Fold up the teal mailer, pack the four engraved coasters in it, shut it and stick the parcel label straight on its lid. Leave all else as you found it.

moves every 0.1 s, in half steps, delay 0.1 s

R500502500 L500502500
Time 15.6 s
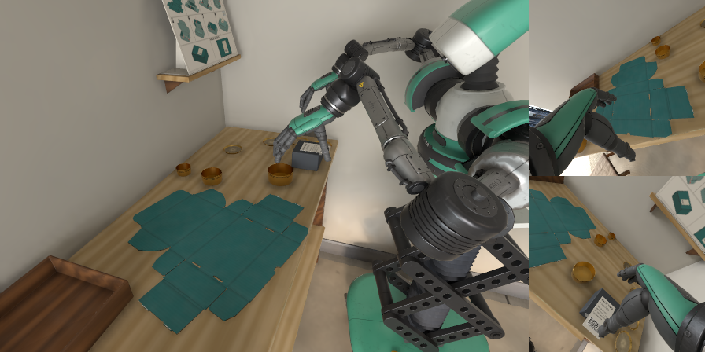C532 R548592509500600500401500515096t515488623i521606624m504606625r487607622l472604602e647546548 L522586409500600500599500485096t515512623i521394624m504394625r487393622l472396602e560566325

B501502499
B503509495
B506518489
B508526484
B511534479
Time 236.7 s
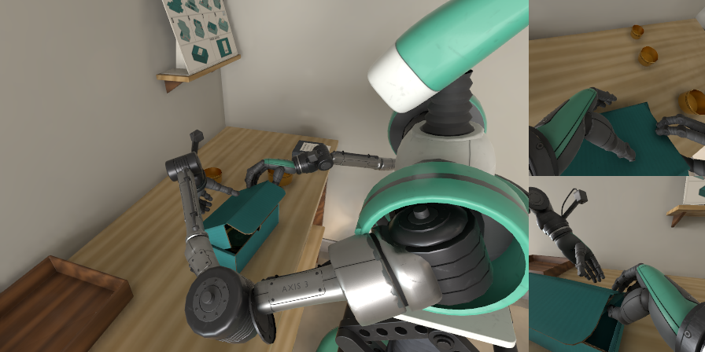C532 R491628434440569460421458545031t514524624i521568625m504572626r488564621l472566609e622621456 L468628422567566536574448457096t515512623i521395624m504394625r487393622l473398604e484600315

Ri500499500 L513516491
L507508495
Ll499498499
Ll499497499
Lt499501500l498497498
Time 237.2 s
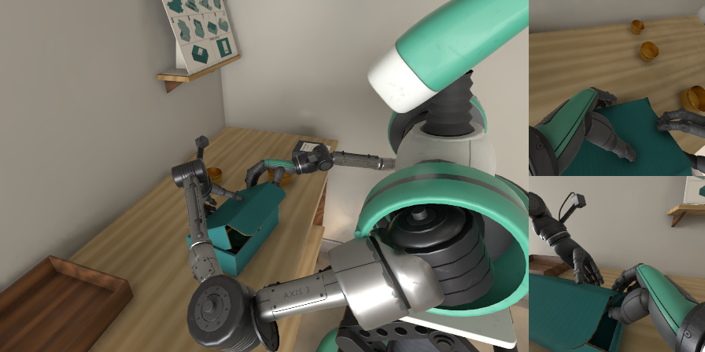C532 R491628433440569460421458545031t513523624i521567625m504571625r488564621l472566609e622621456 L470629421566566536574449457096t516512623i521395624m504394625r487393622l473397603e485602313

Rt502501500i500501500e497508492
Re497522474 Lt498501500l500499500
Re496534458
R500502500e494538448
Re491538445 Lt498500500
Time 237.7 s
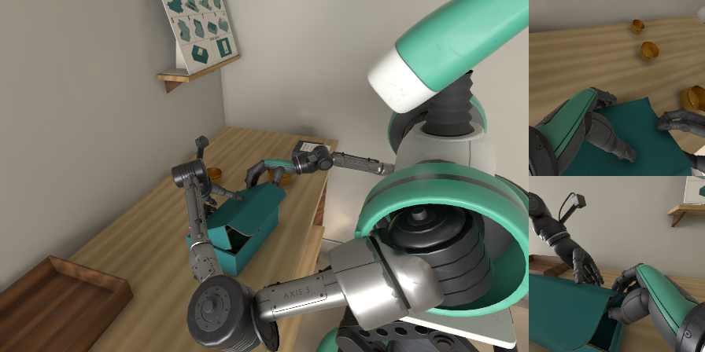C532 R491628433440569460421458545031t513523624i521568625m504571625r488564621l472566609e621625451 L470629421566566536574449457096t516513623i521395624m504394625r488393622l472395602e485602313

Re488536443
R509502513t502509498i500496499m500497499e501516465 Lt497500500
R524500532t503514497i500493499m500496499
R536498540502496501500i500495499
R540494533504492500500t501509498i500496499m500497499r500499500l500499500
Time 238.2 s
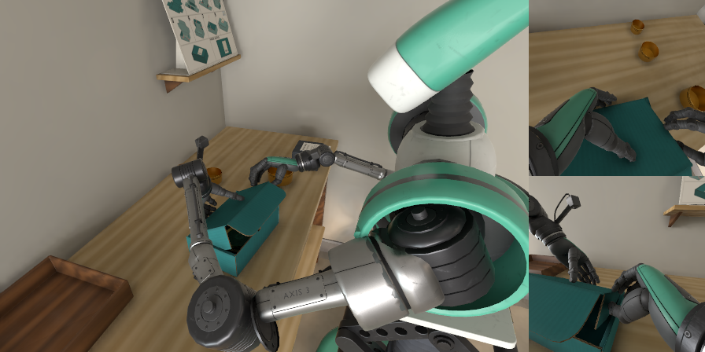C532 R495628439440569460421457544015t516534622i521562624m504567624r488564621l472566609e625628445 L470629421566566536574449457096t516512623i521395624m504394625r488393621l472395602e485601313

R536490518507482499500t500506499i500496500m500497500
R530486501512472499500t499493503i500502502m500499501
R529482492514468498500t499494503i500502502m500498501
R529480485514466498500t500497501i500501500m500500501 Lt497500500
R528480483513466500500t501513496i500492498m500496499
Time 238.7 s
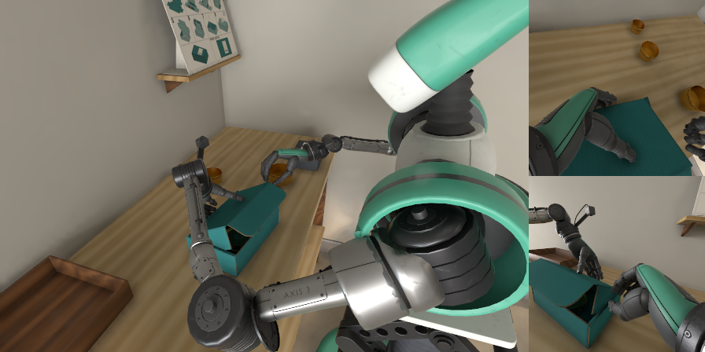C532 R505623440452575454413455518016t515532624i521562625m504565625r488563621l473565609e633607463 L470629421566566536574449457096t515513623i521395624m504394625r488393621l472395602e485601313

R519488489509478500500t500499501i500500501m500498500
R507496495t500503500i500498500
R501500498500498500500t499492503i500504501
Rt500495501
hold
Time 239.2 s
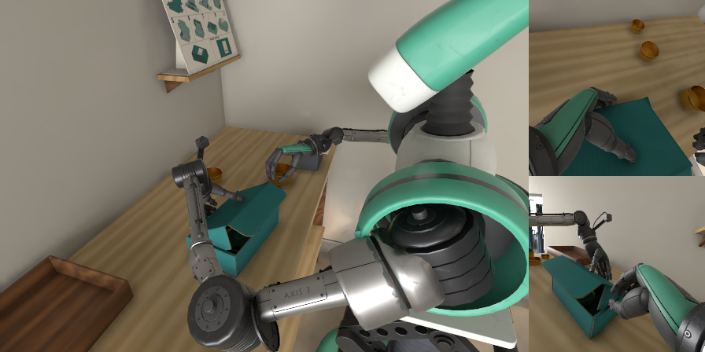C532 R507622438456577453411454508014t515533624i521561625m504563625r488563621l473565609e633602466 L470629421566566536574449457096t516513623i521395624m504394625r488393621l472395602e485601313

L500502500t496499500r500501500
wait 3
Lr499501501
R503500499502498501500 L501502498t497499500
R509494495504490500500
R516488490507480499500 L501504498502500501500
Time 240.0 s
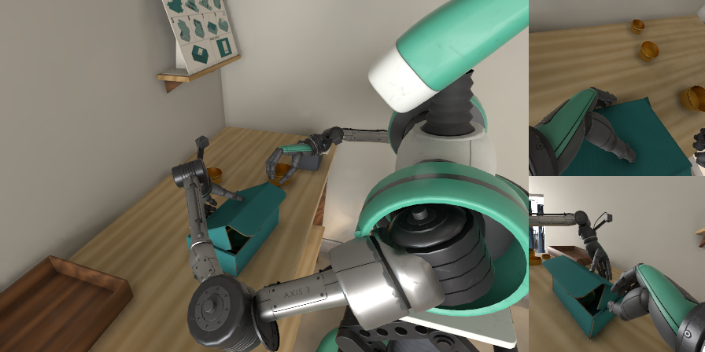C532 R508621438457577453411454506016t515531624i521562626m504563625r488563621l473565609e633603465 L470629421566566536574449457096t515512623i521395624m504394625r487393622l472395602e485601313

R521484484512472499500 L501504498r500502500
R525482481514468498500
R524484474515468501500
R518488464514468507500
R506494443514472516500 Lt497498500
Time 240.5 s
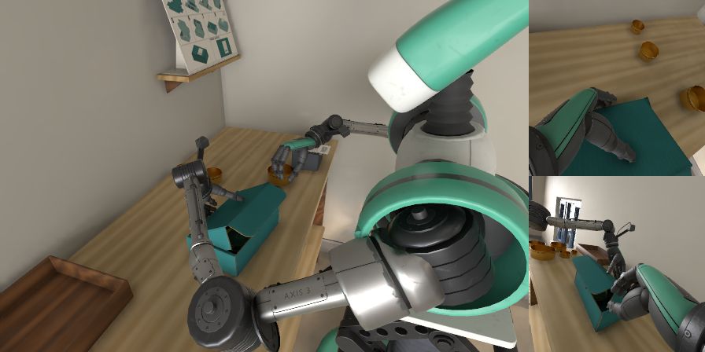C532 R514616432470583453415454474016t515531624i521562626m504563625r488563621l473565609e631602467 L470629421566566536575449457096t515513623i521395624m504394625r487393621l472395602e485602312

R498500426514476522500e482508505
R493504419512478526500 Lt498498500
R489506417514478527500
R488508416514478527500 Lt498497500
R488512421510480525500
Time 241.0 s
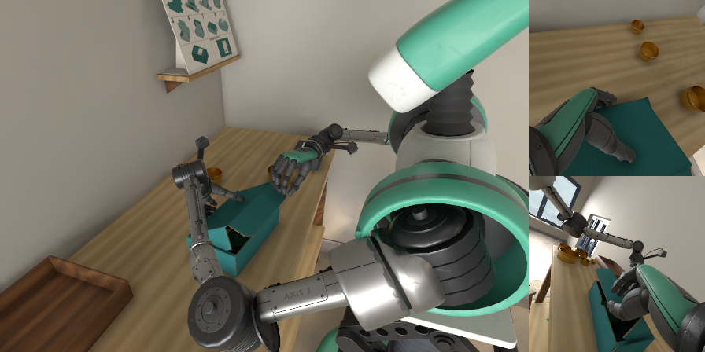C532 R512617410461581456436442450016t515531624i521562626m504563625r488563621l473565609e624607468 L470629421566566536574449457096t515512622i521395624m504394625r487393621l472395602e485602312

R485518435506490519500 Lt498496501
R482526451504500511500
R480534464501506503500 Lt498496501
R482538473500510500500 Lt499496500
R481538489499512502500
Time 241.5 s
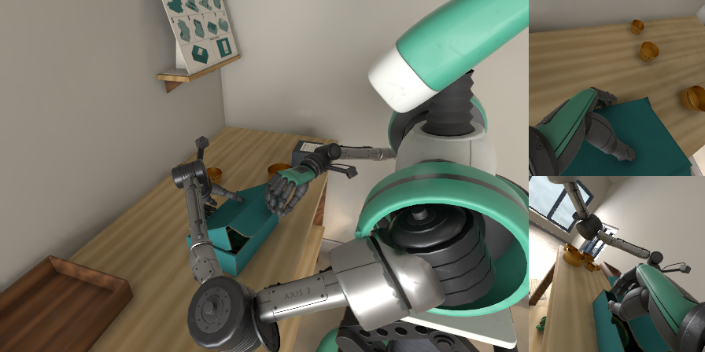C532 R507624397455579459442439447016t515531624i521562626m504563625r488563621l473565609e618616463 L470629421566566536574449457096t515510623i521395624m504394625r487393621l472395602e485602312

R481536502499510502500 Lt499498500
R480532510500510500500 Lt499498501
R476528513501508498500 Lt500499501
R476522513500506500500r499500501 Lr500502501
R476518513500502500500 Lt501503500
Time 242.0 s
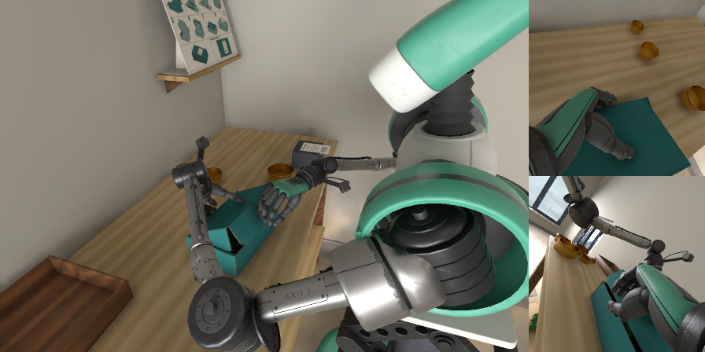C532 R502631399451579462438438451016t515531624i521562626m504563625r488563622l476564609e616620460 L470629421566566536575449457096t514507624i521395624m504394625r488393621l472395602e485602312

R475512515l496501501 Lt501504500
R478508514 Lt501504500l500502501
R484508510l494502501
Rl493503501 Lt500501500m500501500r499505502
Rl492503501 Lr499506502
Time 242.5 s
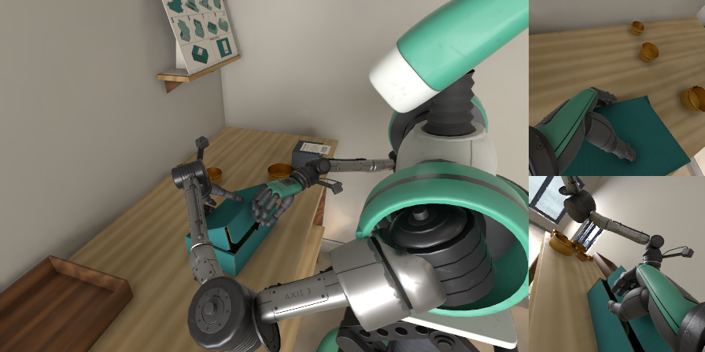C532 R498632401450579463439438451016t515531624i521562626m504563625r487563622l479563609e614621460 L470629420565566537575450457096t516512623i521395624m504393625r488390621l472394601e485602312

R496506505l491503501 L504504500l499503502
Rl490503501 Lt498501500r499507502
R494506504l490503501 Lm500502501r499508502
R495508502l489503501 L504502497498496499500l500504502
R496512500497498496500l489503501 L504500495498494499500r500509502
R499520497l488502501 L506506496501496503500t498500500m500503500l499504502
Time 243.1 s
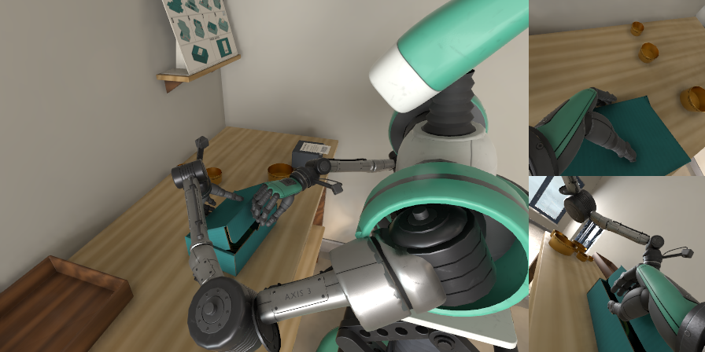C532 R498632400450578463439438451016t515531624i521562626m504563625r487563622l476565609e614621460 L469629420565567537576450458096t516513623i521395624m504393626r487390621l472395601e485602312

R504526495 L508512497504498506500r500510502l499502501
R509528495 L508516497505498507500t498499500
R506524496l491501500 L508520497504498506500r499509502
R502516501l492500500 L508520497502498505500r499509502l498501501
Rl492500499 L508520497503500504500t498498501l498502501
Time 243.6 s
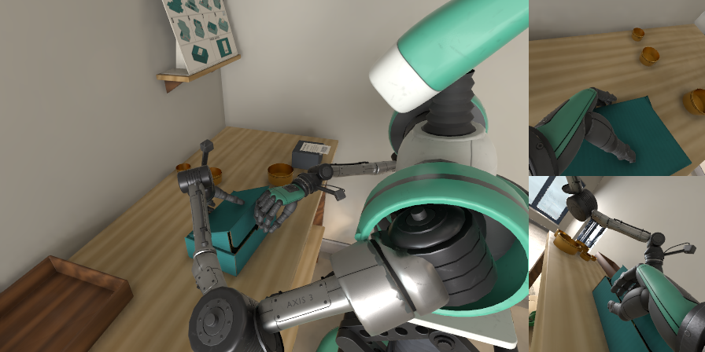C532 R501637399450578463439438451016t515531624i521562626m504563625r487563622l471566610e616621459 L470631420560569541579457457096t515514622i521395624m504394625r489393621l472395601e486603309

Rl493499499 Lr498508503l499503502
L507516499498498499500t497496501r498507503l500505502
Lm499500500
Rl492501500 Lt496495501m500499500r497506502l500506503
R497502505l492501500 Lt496494502l500508504
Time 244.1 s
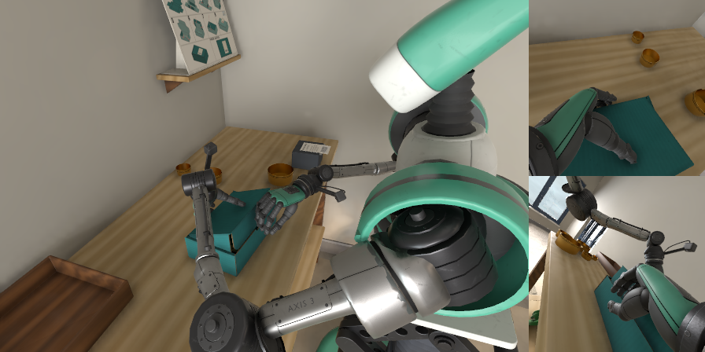C532 R501637398451579462439438451016t515531624i521562626m504563625r487563622l473563609e616621459 L470632420557570542581461456096t517515622i521395624m504395625r488394622l472397602e486604307

R508500502 L508518497500496500500l499505503
R521498503l492500501 L508522497503494504500t495493502l500508504
R537494516l494500501 L508524497504496506500t495492502r498504501l500508504
R550490529l496500500 L507524499503498508500t495493502
R559488549l500501500e561422534 L507524499506498510500r499500500l498506502
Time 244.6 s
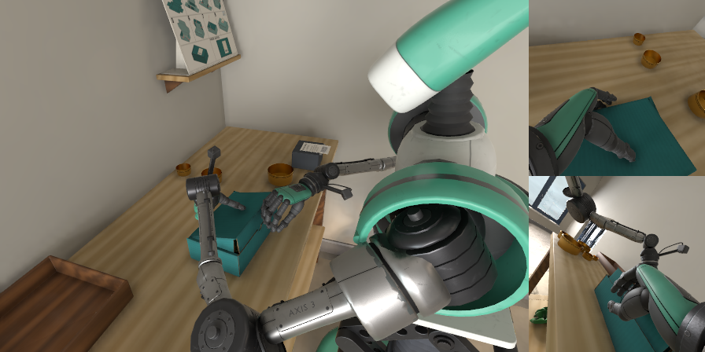C532 R507636401451579462438438451016t515531624i521562626m504563625r487563622l466563610e621617461 L470634420553572545583465457096t514511623i521395624m504394625r486399623l474403606e487605305

R560482565l505501500e567420522 L505524498507498512500r501496499l498503501
R554470577l506501500e568432502 L506526496507498512500t498496501r502495498
R547462581e562458479 L509524495507498512500
R535468570l502500500 L509520495506498510500r501498499
R523476558501498498500 L508520497505498504500t499496501
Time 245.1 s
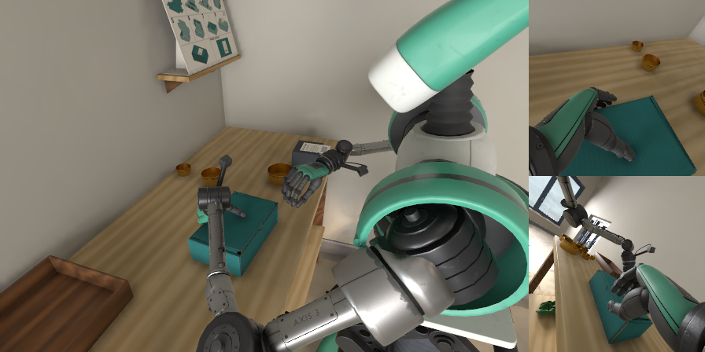C532 R521628420451579462438438451016t515531624i521562626m504563625r487563622l471565609e639600463 L471637419544575549587479455096t514511623i521395624m504394625r487394622l474404606e489608301

R518478551l501500500 L505522498504498502500t499497501
R516482545 L505522498504498502500
R509490527 L506522496502498501500
R502498510500500500500 L508522497502498501500
L507522499t497498500
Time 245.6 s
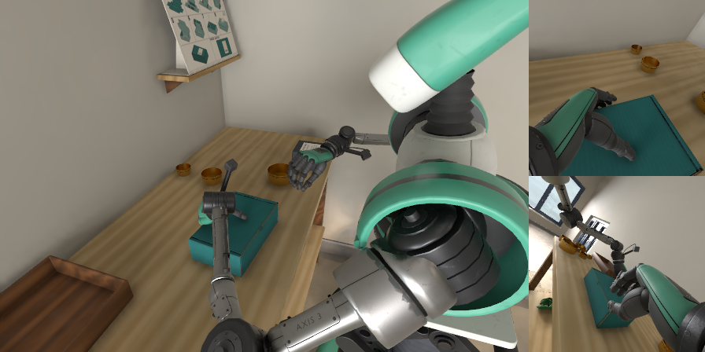C532 R525624430452579462438439451016t515531624i521562626m504563625r487563622l473565609e644602458 L471638419540577551588485454096t516511623i521395624m504394625r488394622l475403605e490609300

L504518500501498494500l496503502
L498510504496496485500l496504502
L493496505494496477500
L489478508494498477500t499500500l496504501
L487458509495498482500t502502500
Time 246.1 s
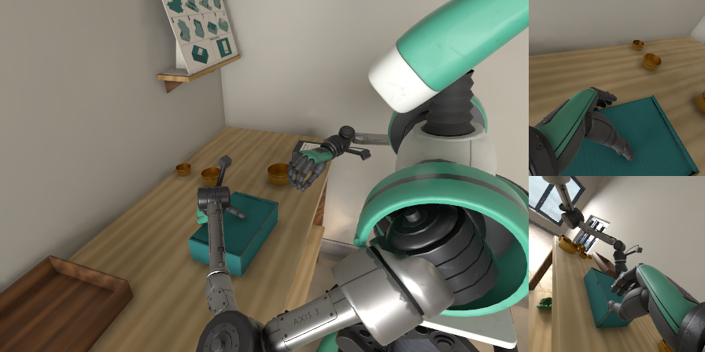C532 R525624431452579462438439451016t515531624i521562626m504563625r487563622l473565609e644602458 L470637420546575548586475456096t513509623i521395624m504394625r488394622l472406607e489608302

R503502499 L487432509498498490500t502503500l500495498
L488426505l501490496e480464515
L492454503l501490496
L497486501
hold
